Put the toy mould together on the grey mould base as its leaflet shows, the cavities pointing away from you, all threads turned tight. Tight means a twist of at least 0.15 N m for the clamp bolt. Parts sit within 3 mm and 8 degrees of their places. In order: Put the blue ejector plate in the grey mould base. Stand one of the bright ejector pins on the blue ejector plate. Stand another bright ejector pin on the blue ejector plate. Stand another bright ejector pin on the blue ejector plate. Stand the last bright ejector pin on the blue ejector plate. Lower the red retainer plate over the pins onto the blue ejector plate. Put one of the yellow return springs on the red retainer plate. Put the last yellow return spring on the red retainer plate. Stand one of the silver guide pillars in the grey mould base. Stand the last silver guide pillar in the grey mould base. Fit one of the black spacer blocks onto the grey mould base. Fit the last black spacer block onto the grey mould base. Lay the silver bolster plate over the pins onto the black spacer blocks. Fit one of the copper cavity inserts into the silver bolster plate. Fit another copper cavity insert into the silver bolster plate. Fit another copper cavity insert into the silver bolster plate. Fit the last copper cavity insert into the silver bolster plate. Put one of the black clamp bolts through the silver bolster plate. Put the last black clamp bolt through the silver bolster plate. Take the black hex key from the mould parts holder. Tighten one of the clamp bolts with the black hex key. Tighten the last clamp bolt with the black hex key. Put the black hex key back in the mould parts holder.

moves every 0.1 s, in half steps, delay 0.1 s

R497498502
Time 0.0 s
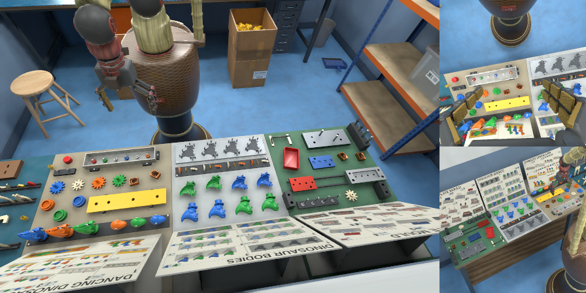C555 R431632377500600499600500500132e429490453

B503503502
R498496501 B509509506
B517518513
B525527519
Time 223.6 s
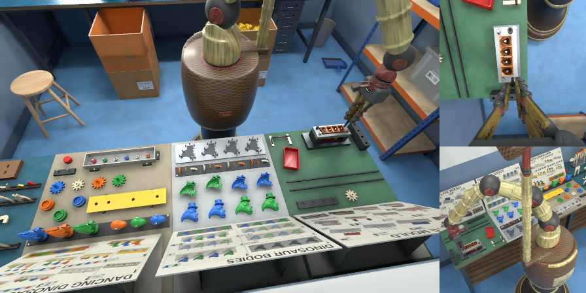C555 R643666405500600499486501599012e575521435

R497496502
hold
R497500502
R498512501
R498524501
R498532501
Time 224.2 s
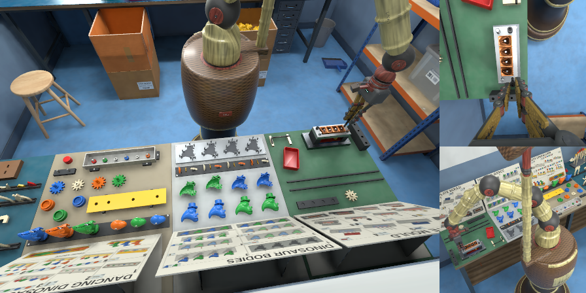C555 R642668405500600499486501599012e576523434

R498532501
R497524502
R497514502
hold
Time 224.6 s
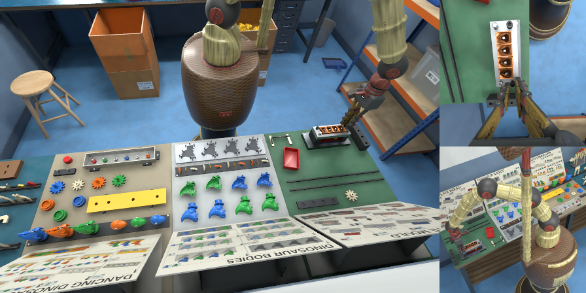C555 R643674405500600499486501599012e578526433

hold
R498502501498500501510
R498502501498500501506
hold
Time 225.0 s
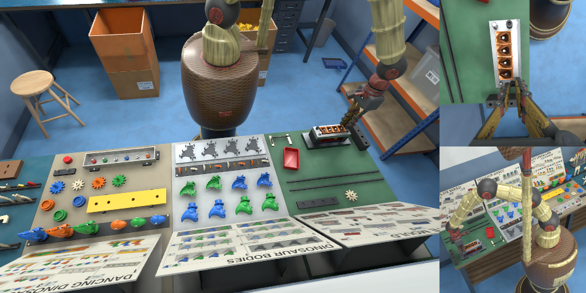C555 R643674405500600498486502599011e578526433

hold
hold
hold
R495496504
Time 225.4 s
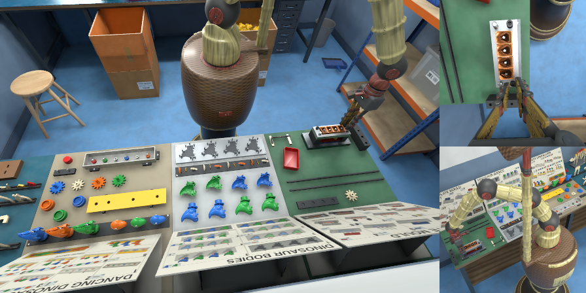C555 R643674405499600498486502599017e579527433

R490480503
R480462503496500498500
R448460501490500497500
R414472502483500498500
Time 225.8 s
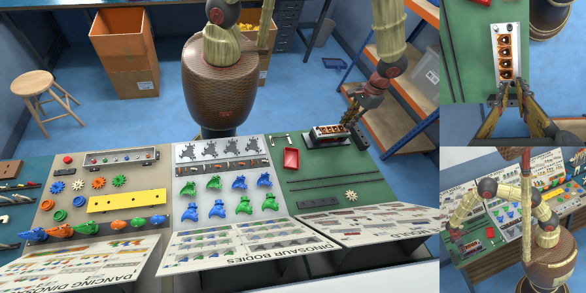C555 R640670405501600497486504599018e574521435

R392488503479500498500
R391494501478500497500
R391500501478500497500
R390502500476500498495
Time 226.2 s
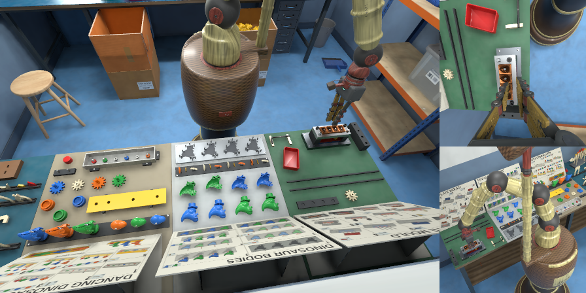C555 R619668405503598483486518597018e561513441

R388502501476500498500e440492530
R388504501476500498500
R388508501476500498500e437506529
R390510500475500496500
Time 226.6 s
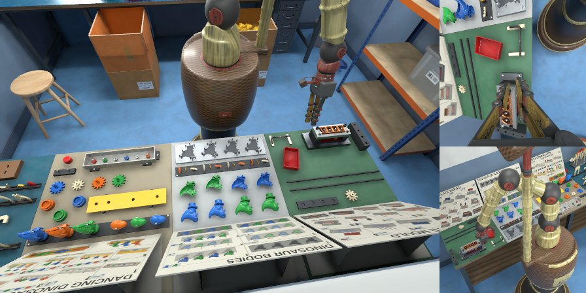C555 R597670405506594467486533593012e546512447

R391520501476500498500e446520525
R398528501478500497500
R421548501483500498500
R447564499489500498500
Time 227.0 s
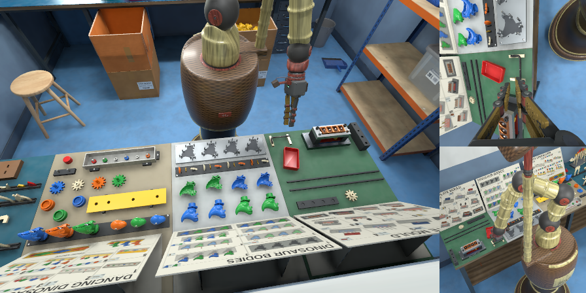C555 R575675405508588453487547587013e533519453

R473560500493502500500e526554491
R490544500e542532483
R500522503e533514488
Re511504494
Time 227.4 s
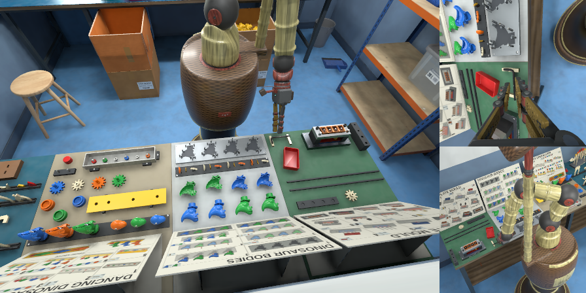C555 R571687405508586450488551585013e538528451

hold
hold
hold
hold
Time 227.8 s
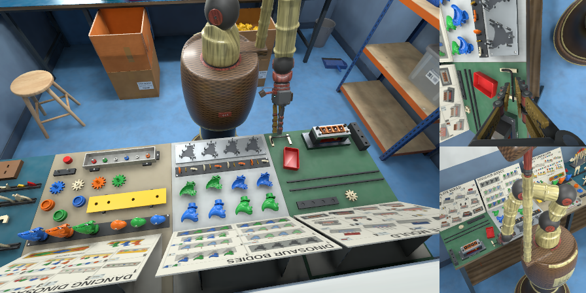C555 R570687405508586450488551585013e538528451

R500498500
hold
hold
R500508493500498500500e513506488
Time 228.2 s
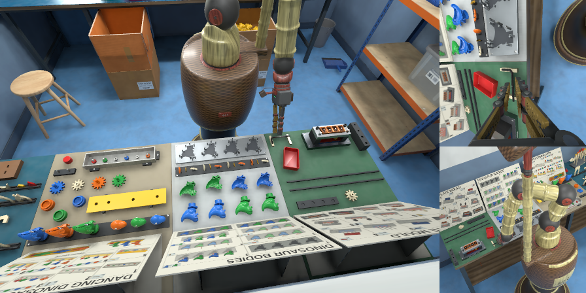C555 R571687405508586450488551585013e538528451

R502518486e526514478
R504522485e528518477
R502518489e521514482
R499508496e512508489
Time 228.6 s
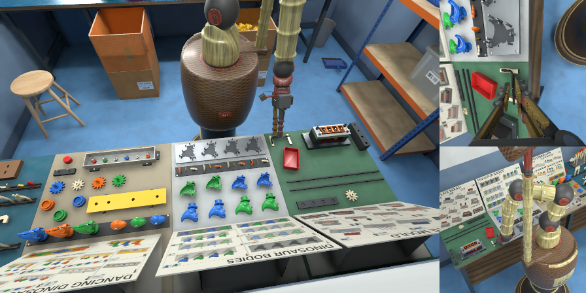C555 R572691402508586450487551585013e543531447

Re504502495
R497498502
R497498502500500500487
hold
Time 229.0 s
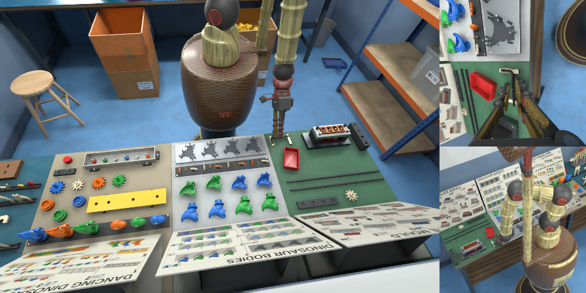C555 R572692402508586450487551585012e543531447

hold
hold
hold
hold
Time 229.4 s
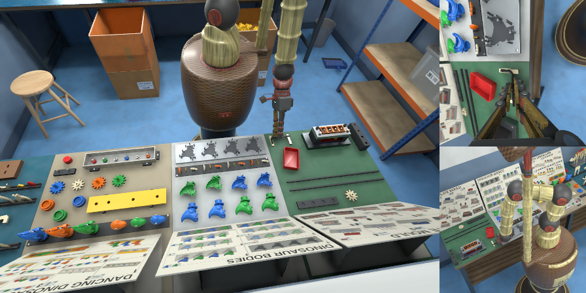C555 R572692402508586450487551585006e543531447

hold
hold
hold
hold
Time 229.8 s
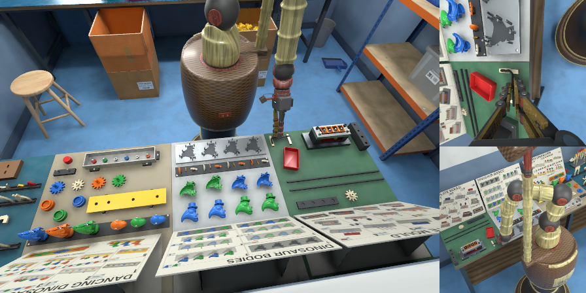C555 R572692402508586450487551585005e543531447

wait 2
R498484501
R498468501
R498448501
R500434500502500499500
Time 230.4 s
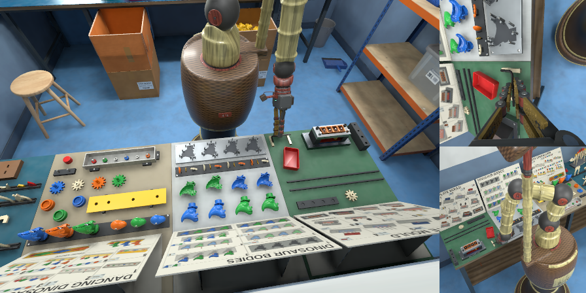C555 R572687402508586450487551585005e541526448

R509416498508500501500
R517408500515502504500
R527428500521502504500
R530458500525500506500
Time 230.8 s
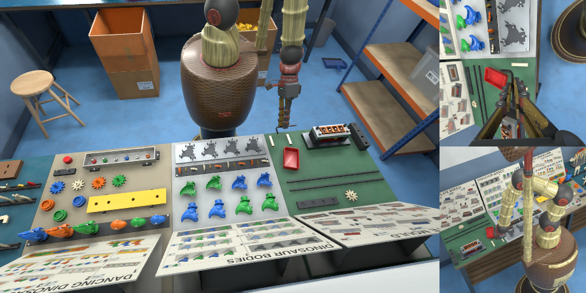C555 R575670402507591458487542590005e538510447

R532474499526500505500
R529478499525500504500
R524484499521500502500
R518490501518500501500
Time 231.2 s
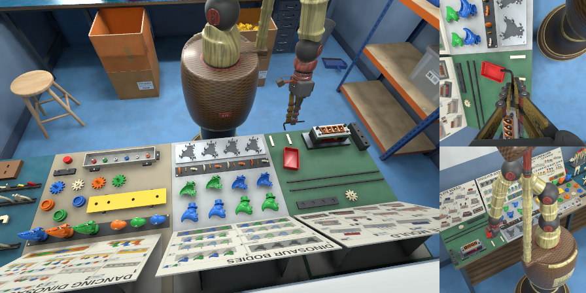C555 R581666401505597474486526595005e548501437

R518490501517500502500e535490464
R518494501517500502500
R517492500514500502500
R514498502514500502500
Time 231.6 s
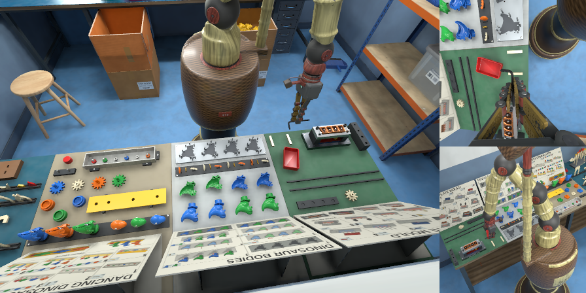C555 R585665401502599486485514598005e554498431

R520496500518500501500
R525496504524500502500
R531496505527500503500
R534494502530500503500
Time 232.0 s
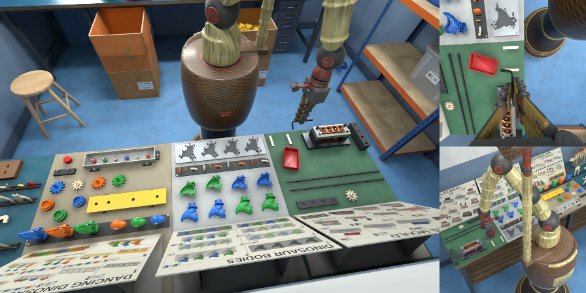C555 R591664401500600502486498599005e555500426

R541494502535500504500
R553494501545500504500
R562494499551500505500
R563494498554500505500
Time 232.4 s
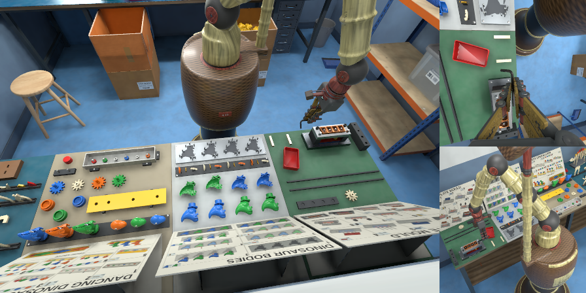C555 R601664401496596529486471595005e561508416

R562494499552500506500
R557494500552500506500
R551494502546500505500
R543494501541500505500
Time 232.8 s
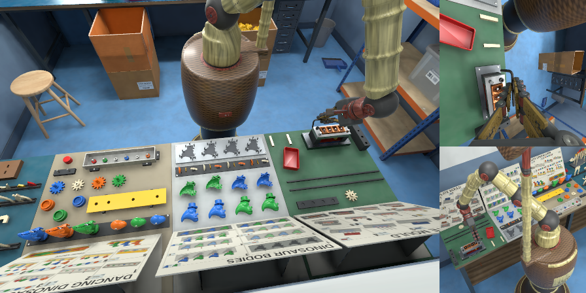C555 R613663400492580560487439579005e570526403

R533494501531502505500
R520496500522502503500
R508496501
hold
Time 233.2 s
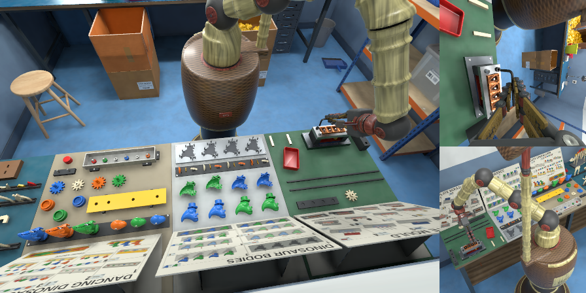C555 R619663400491568573489427567005e574536398

R497496502500500500500
hold
hold
hold
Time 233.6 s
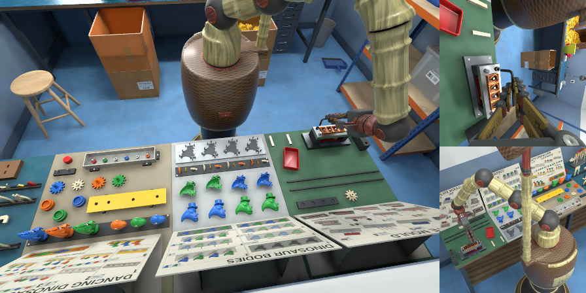C555 R619663400491568573489427567005e574537398

hold
R497496502
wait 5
R497508502503498500500
R496520505504496502500
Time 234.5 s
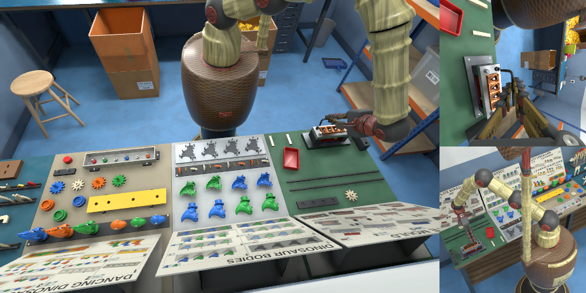C555 R619663400490568573489427567005e575537398

R496520505503496500500
R498510504502498499500
R497502502504500499500
R497502502508500501500
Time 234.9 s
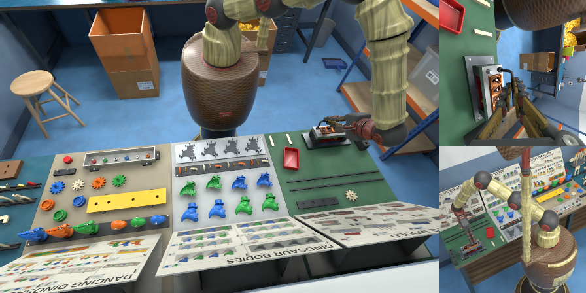C555 R619666401488566574488425565005e576541396

R499502498518500501500
R498502494527500503500
R500502493525502504500
R499502496518502501500
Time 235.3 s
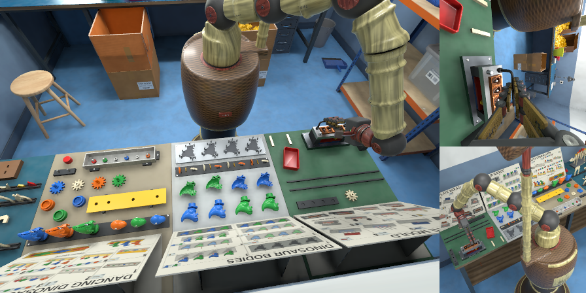C555 R619668399486553584491415552005e578552391

R499498498510500500500
hold
hold
hold
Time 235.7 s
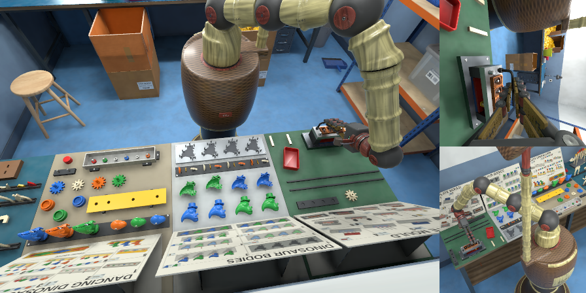C555 R619668399486549586491413549005e578556390

R500498503500500500510
R500500503500502500509
hold
hold
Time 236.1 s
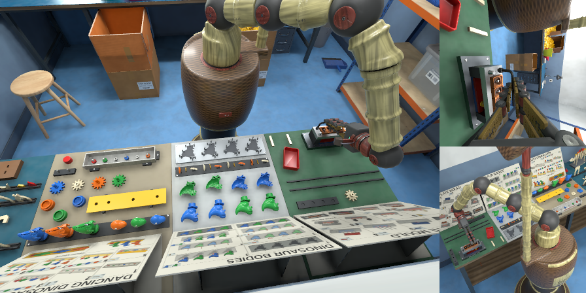C555 R619668399486549586491413549005e578556390

R497498502
hold
R496494501497500500500
R497496502493498500500
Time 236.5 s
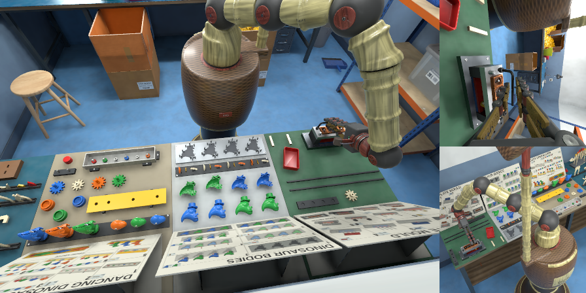C555 R619668399487550586491413549015e578555390

R501496504486498501500
R500494507476500501500
R499494506466500501500
R498492507457500499500
